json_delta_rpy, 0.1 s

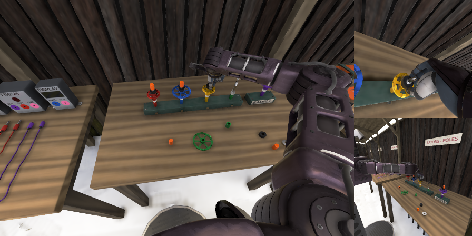R 561 -347 136, 1 0 -100, 68 -73 1, 14, tips 9 25 103, 19 56 105, 4 48 102, -8 36 47, -18 35 43. Base. Camera 119 -30 560, 58 -20 -79, -33 -95 0

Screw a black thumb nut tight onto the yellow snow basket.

{"arm": {"rotation": {"roll": 0.2, "pitch": 0.1, "yaw": -1.9}, "grip": 0.00}}
